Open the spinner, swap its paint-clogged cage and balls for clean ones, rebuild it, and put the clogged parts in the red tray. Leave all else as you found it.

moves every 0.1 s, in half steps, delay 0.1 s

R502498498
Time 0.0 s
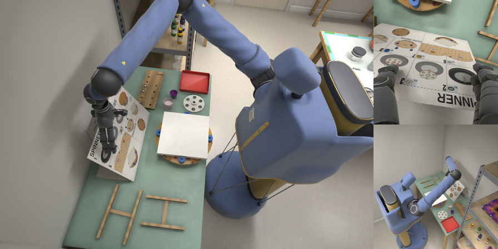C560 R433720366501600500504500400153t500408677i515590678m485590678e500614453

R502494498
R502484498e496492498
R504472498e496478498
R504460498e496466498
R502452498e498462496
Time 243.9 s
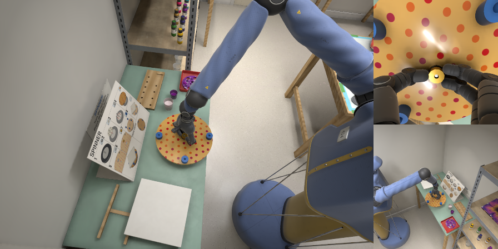C560 R514764386500600499435501576022t500477658i515521660m485521660e577594426

R501498497500494500500i500496500m500495500e497522523
R501498497502504499500t500498501i500496501e497524523
R501496497500528500500t500502500i500501500m500500499e498528529
R500498496500570500500t500506499i500498499m500498499
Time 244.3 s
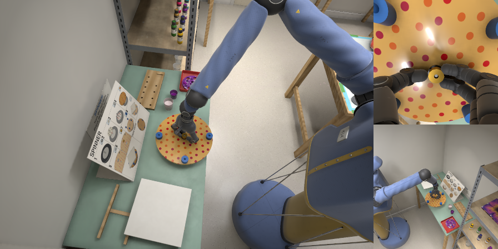C560 R514764386500600500424500565023t500473658i515519660m485518660e577596429

R500498496500600500500t500508497i500496498m500496498e500562562
R501500497500606500500t500507497i500495498m500495498e503574573
R502500499500606500500t500507497i500494497m500493497
R501498497500606500500i500494498
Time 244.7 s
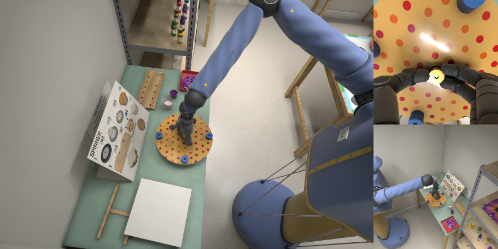C560 R514764386500600500475500597019t500477658i515518659m485518659e578606441

R501498497500606500500i500495498m500494498
R501498497500604500500
R501500497500606500500e501544526
R501498497500606500500
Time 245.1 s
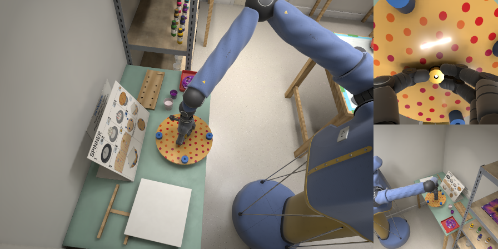C560 R514764386500600500549500587018t500478658i515518659m485517659e579616449

R501498497500604500500
R502500499500604500500
R502498499500606500500e502542519
R502500499500606500500
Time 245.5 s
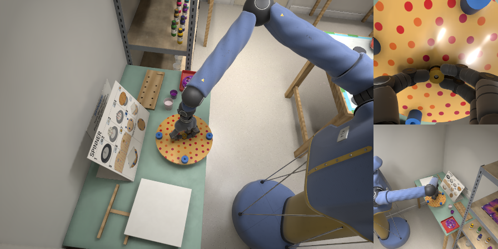C560 R514764386500600499596500529018t500478658i515518659m485518659e580625455

R502500499503600501500
R502498499500592500500
R502498499500588500500e501518508
R502500499500592500500e499512503
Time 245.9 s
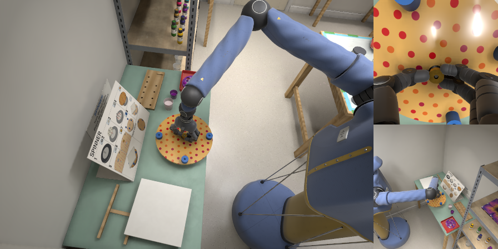C560 R514764386500600500591500458018t500478658i515517659m485517659e580633459

R504500498502596499500
R504500498500600500500
R504500498500600500500e505538515
R504500498500602500500
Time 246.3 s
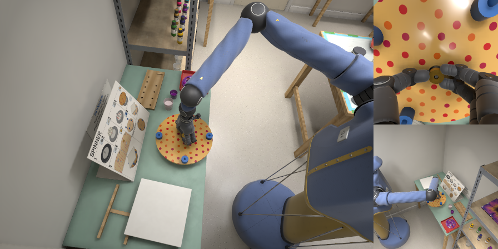C560 R514764387500600500543500410017t500478658i515517659m485517659e581637461

R504498498500600500500
R504500498500600500500e501536508
R504500498500600500500
R504500498501602502500
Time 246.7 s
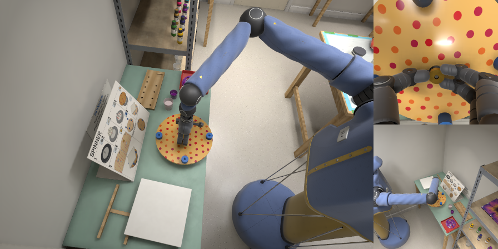C560 R514764387500600499472500404017t500478658i515517659m485518660e582644463

R504500498501602502500e504532505
R504500498500600500500
R503500497500600500500
R503500497500602500500e500528504
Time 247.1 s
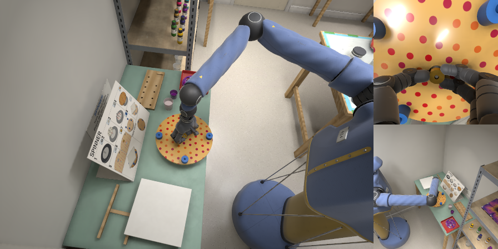C560 R514765386500600500415500448017t500478658i515518659m485518660e583650465

R503500497500602500500
R503500497500576500500
R504500498500534500500
R504500498500508500500
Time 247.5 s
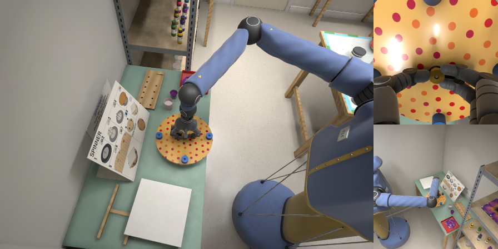C560 R514765386500600500401500513017t500478658i515518659m485518660e583655465

hold
Rt500505498
Rt500502499i500498499m500497499
R504498498500496500500t500499500i500500501m500499500
R504498498500494500500t500498500i500502500m500502500
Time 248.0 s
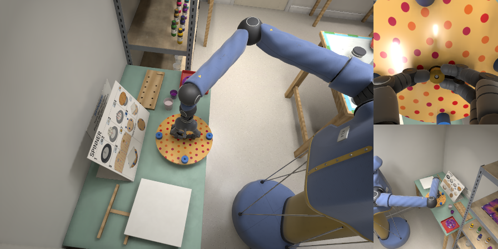C560 R514764386500600500401500516018t500478658i515519660m485518660e583656465

R504500498500492500500t500500499i500499500m500499500
R504500498500470500500t500499500i500501500m500501500
R502500499500432500500t500497500i500503500m500503500e492438488
R501500497500406500500t500492501i500509500m500511500
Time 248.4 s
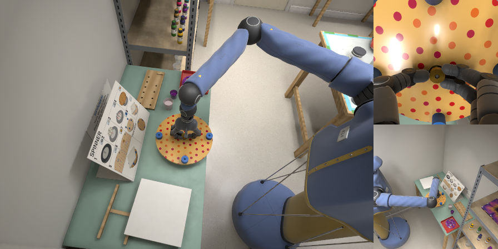C560 R514765387500600500400500501021t500477657i515521660m485519660e583655466

R501498497500396500500t500494501i500510501m500513501
R504500498500396500500i500507500m500508500e499476494
R498494501500398500500i500502500m500502500
R500494500502400499500e493470485
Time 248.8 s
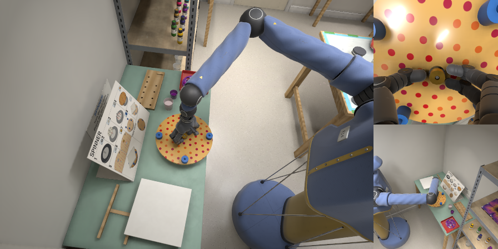C560 R514765387500600500425500434037t500470658i515530660m485530660e582644463

R497492497500400500500
R500498496500398500500m500499500e493470485
R501500497500398500500
R499496498500400500500e495468485
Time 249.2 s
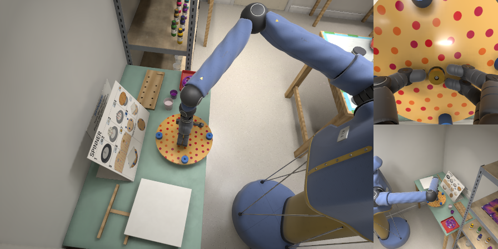C560 R514765387500600500489500401037t500470658i515529660m485529660e581637461

R499498498500400500500
R499496498500398500500e496462482
R501496497501396502500
R500496496501396502500
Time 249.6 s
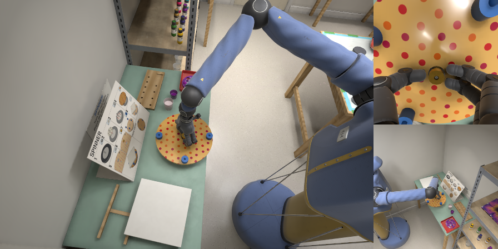C560 R514765387500600500559500419036t500470658i515529660m485529660e580629457

R500498496500396500500e494466476
R499498498502396499500
R501496497502394499500
R502496495500394500500e495466474
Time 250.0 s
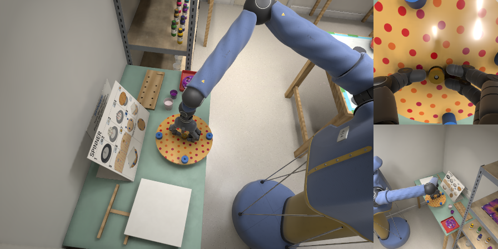C560 R514765387500600500598500482036t500470658i515529660m485529660e579621452

R500496496500394500500
R501496497500396500500
R501496497500396500500e496464467
R503496497500396500500
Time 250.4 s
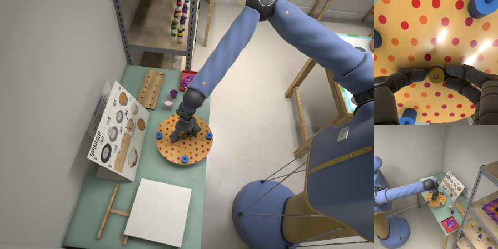C560 R514765386500600500583500555036t500470658i515529660m485529660e578613446

R503496497500394500500t500504500i500496500m500496500
R503498497500394500500t500501500i500499500m500499500e493466461
R502498499500396500500i500499500m500499500
R504498498500394500500t500500499i500499500m500499500
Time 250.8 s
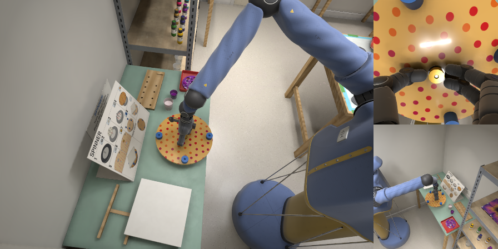C560 R514765386500600500521500598032t500472658i515527660m485527660e577604438

R504496498500392500500t500503499i500497499m500497499
R502496499500394500500t500507500i500492500m500492500e495468450
R500496500501398502500t500500501i500499500m500500501
R501498497501410502500t500501500i500499500m500499500e496492477
